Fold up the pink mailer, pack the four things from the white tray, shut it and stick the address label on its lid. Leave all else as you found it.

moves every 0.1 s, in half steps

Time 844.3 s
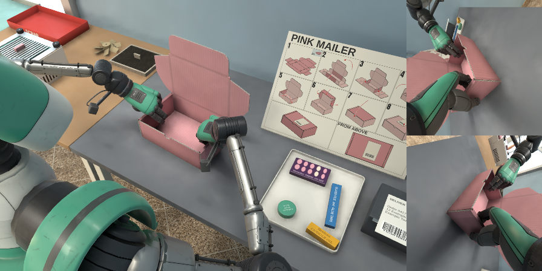C546 R503686419533589533421506561008t512542624i523566624m506566623r490543556l478542551e519662311 L453688452521589540416495555015t514461625i523425625m506438623r489457556l478458551e343624434

Rt500499499i500503500m500503500 Lt500501499i500497500m500497500
Rt501490500i500508501m500508501r500499502l500500501 Lt501509499i500493500m500492501r500501502l500500501
Rt502475500i500515501m500514502r500496504l500500503 Lt501520499i500489500m500487502r500501505l500500503
Ri500512501m500511502r500499507l500499504 Lt501521499i501492500m500490501r501503507l501501503
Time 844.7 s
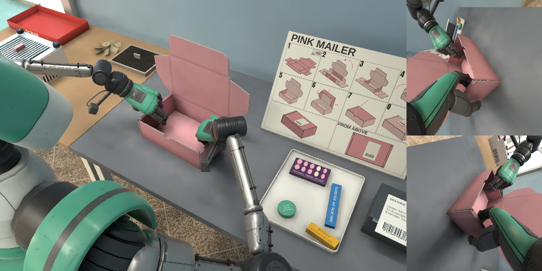C546 R502686419532589533421506561033t514528624i523577625m506576625r490541558l477542553e519662311 L453688452521589540416495555036t515473624i523416625m506428625r489458558l477458553e343624434

Rt502485500m500506501r500499507l501498506 Lt500513500i501497500m500495501r501502510l501502506
Rt501496500i501500500m501500500r500501509 Lt500504500i501502500r500500509l501501504
Ri500498500m500498500r500499510l501499502 Li500504500r500500508
R502506502498500502500i500496500m500496500l501500502 Li500504500m500501500r500500508l500500502
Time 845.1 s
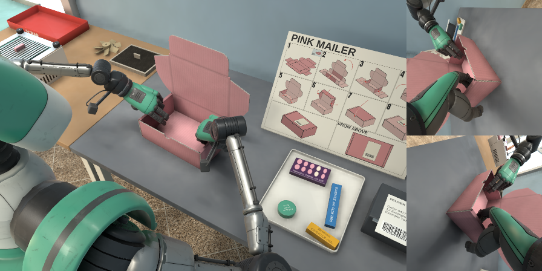C546 R502685419532589533421506561044t515519624i524579625m506578625r490540566l478540558e519662311 L453687452522589541416496555045t515481624i524417625m506425625r490460564l478460557e343623434

Ri500496500m500496500r500500507 Li500504500r500499508
Ri500496500 Li500504500r500498508l501501502
Rl500499501 Li500505500
Li500505500
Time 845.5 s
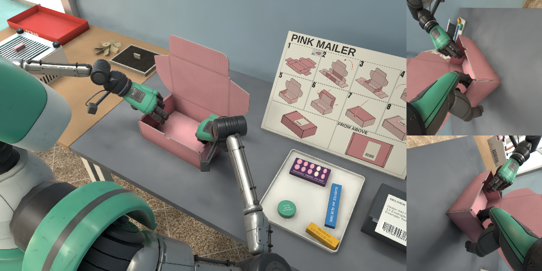C546 R502685419532589533421506561040t515519624i524575625m506575625r490539568l479539560e519662311 L453687452522589541416496555042t515481624i524422625m506426625r491460567l479461559e343623434

Li500505500r499498505
hold
Rr499501503 Lr499498504
hold
Lr500498503
R502504502r500501502 L502510502
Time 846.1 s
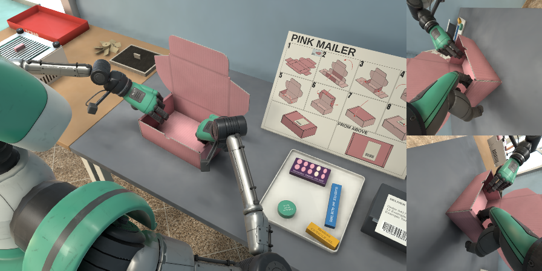C546 R502685419532589533421506561040t515519624i524575625m506574625r490539568l479539560e519662311 L453687452522589541416496555040t515481624i524426625m506426625r490460567l479461559e343623434

R502490502 L502494502r500499503
R502468502r500501501 L502474502
R502442502r500501498 L502448502
R505424497500504500500r500501497 L496428501498500502500r500501497e493470497
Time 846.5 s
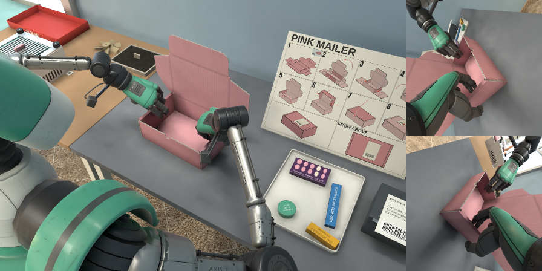C546 R503677419532589532421506561040t515519624i524575625m506574625r490540569l479539560e521660313 L453680452521589540416495555040t515481624i524426625m506426625r490459570l479461560e343622434

R519420485497514506500r500500498 L485410505494496501500e487468495
R538428471493528513500r500500498 L470408517484492499500r500501497e475474491
R555454458490540520500 L445428532470484496500r500500498e455492481
R567466450491548523500 L423440548461478492500e448498476
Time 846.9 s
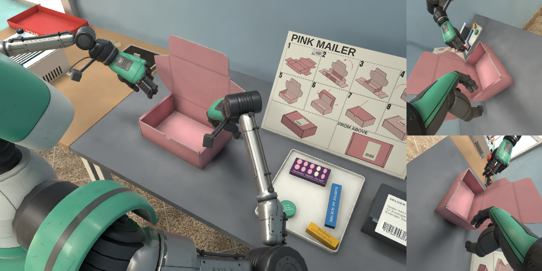C546 R511664412528594521436502577040t515519624i524575625m506574625r490541567l479539560e524655312 L445663457520594528412504547040t515481624i524426625m506426625r490460567l479461559e337617432

R568478444489552524500 L410452554454476493500e448500474
R568484442487554524500 L408454551453476493500
R572478445490554522500 L410452554454474493500
R564484451490546520500 L421462548460478494500
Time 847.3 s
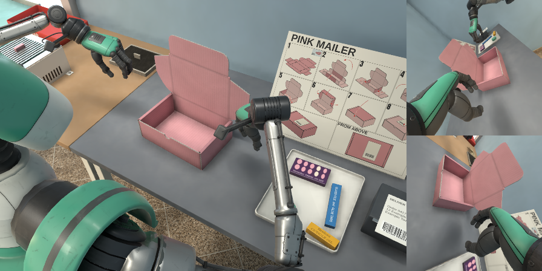C546 R525660399516599506470499595040t515519624i524575625m506574625r490541566l479539560e526650301 L426653467523597500406522526040t515481624i524426625m506426625r490460566l479461559e327617427

R536490470493526513500 L454476528476486497500
R512498490
hold
hold
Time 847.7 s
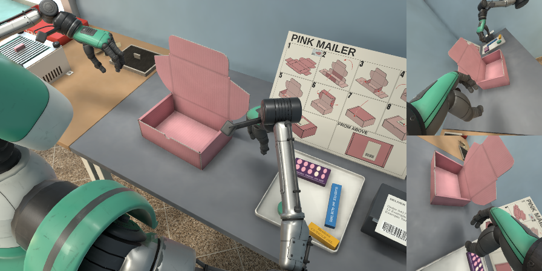C546 R528660397512599503477500597040t515519624i524575625m506574625r490541566l479539560e527649298 L422651469523597494405524521040t515481624i524426625m506426625r490460566l479461559e325618426

hold
hold
L498500498
hold
hold
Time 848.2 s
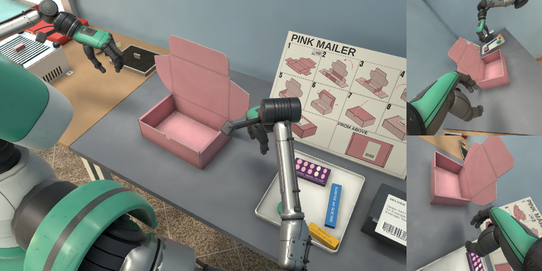C546 R528660397513599503477500597040t515519624i524575625m506574625r490541566l479539560e527649298 L422651468523597494405524521040t515481624i524426625m506426625r490460566l479461559e325618426

hold
hold
Le504516503
Le504528503
Le506534503
